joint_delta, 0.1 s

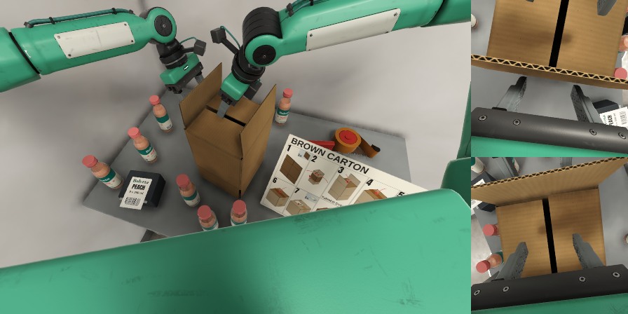R joints 111 36 -111 120 89 -57 34, 527 -65 360, 23 28 -93, 77 -64 0, 70. L joints 94 23 -99 84 117 -75 -75, 598 18 318, -25 -31 -92, -76 65 -1, 69. Torso joints 732. Base. Head -10 58. Camera 124 -12 748, 51 -9 -85, -17 -99 0

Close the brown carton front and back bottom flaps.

R478481497479476517508500 L500500500500500500500500 B500500500
